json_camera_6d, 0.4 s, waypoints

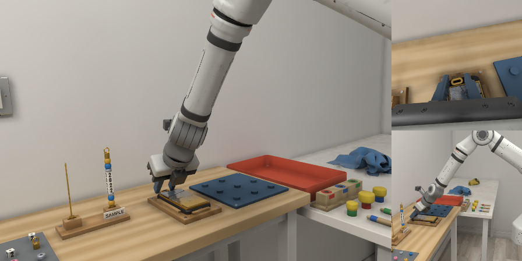R -80 144 859, -29 65 71, 88 -12 46, 30. Camera 320, -5 -98 -17
{"arm": {"position": [-0.080, 0.144, 0.859], "rotation": [-0.383, -0.754, 0.534, 0.879, -0.119, 0.463], "gripper": 0.030}}

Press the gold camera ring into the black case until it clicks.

{"arm": {"position": [-0.082, 0.143, 0.860], "rotation": [-0.383, -0.754, 0.534, 0.879, -0.119, 0.463], "gripper": 0.014}}
